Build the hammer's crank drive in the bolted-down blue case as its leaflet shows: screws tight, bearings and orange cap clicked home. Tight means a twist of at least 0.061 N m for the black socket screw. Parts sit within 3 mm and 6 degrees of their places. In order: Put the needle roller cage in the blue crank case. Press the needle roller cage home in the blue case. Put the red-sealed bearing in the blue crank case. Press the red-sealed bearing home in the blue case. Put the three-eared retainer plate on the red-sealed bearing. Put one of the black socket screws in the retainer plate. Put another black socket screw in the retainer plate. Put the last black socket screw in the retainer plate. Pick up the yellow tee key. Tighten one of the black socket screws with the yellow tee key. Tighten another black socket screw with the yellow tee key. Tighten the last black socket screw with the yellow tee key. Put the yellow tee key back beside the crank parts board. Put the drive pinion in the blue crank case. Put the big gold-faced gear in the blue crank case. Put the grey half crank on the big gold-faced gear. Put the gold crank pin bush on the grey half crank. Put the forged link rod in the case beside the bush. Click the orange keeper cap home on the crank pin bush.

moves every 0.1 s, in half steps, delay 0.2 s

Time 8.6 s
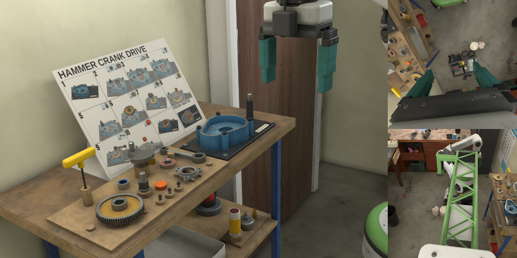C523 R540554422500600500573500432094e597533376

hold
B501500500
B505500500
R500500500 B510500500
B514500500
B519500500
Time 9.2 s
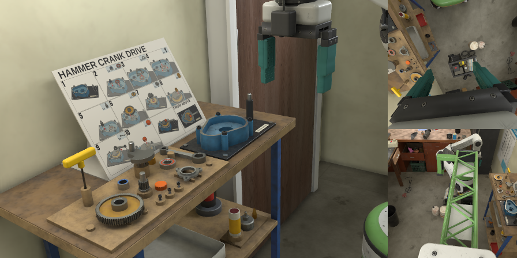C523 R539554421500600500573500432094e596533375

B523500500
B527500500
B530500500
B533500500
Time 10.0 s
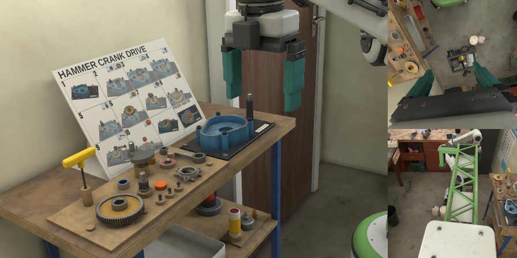C523 R522554403500600500573500432094e581533358

B538500500
B537500500
B537500500
B535500500
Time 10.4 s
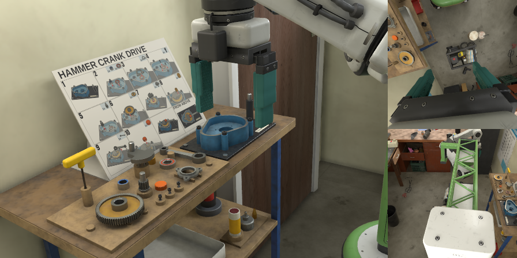C523 R510554390500600500573500432094e569533346

B532500499
B528500499
B525500500
B521500500
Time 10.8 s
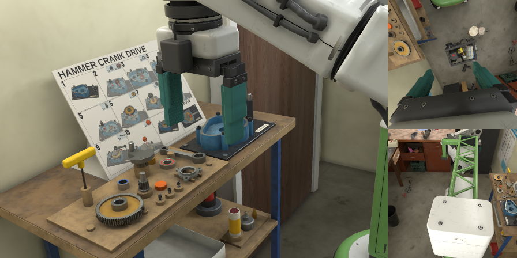C523 R500554379500600500573500432094e558533334

B516500500
B512500500
B507500500
hold
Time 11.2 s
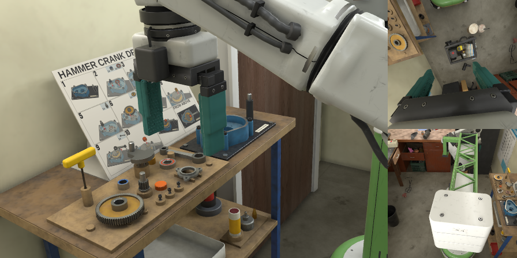C523 R494554373500600500573500432094e552533327

hold
hold
R495504516500508500500e498484501
R489510535500518500500e489468505
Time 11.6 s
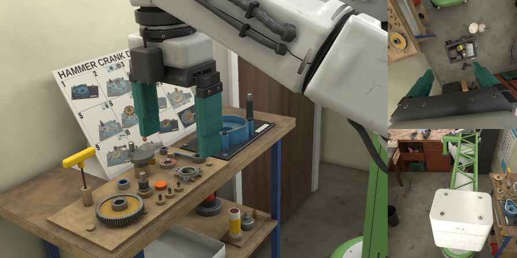C523 R493554372500600500573500432094e551533326

R480516554500528500500e475454510
R473520569500534500500e463446514
R474520576500536500500e455440520
R472522577501538502500e449446525
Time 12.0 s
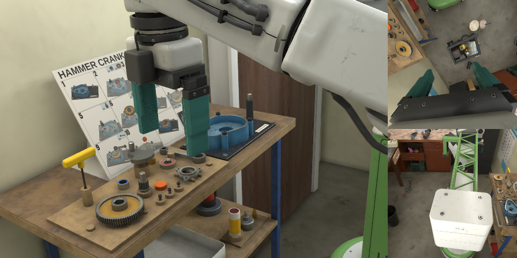C523 R491557379500600500565500424094e548527327

R471522576501538502500e434470525
R471522576500538500500e420496523
R472522577502538499500e414508528
R472522577502538499500e415510532
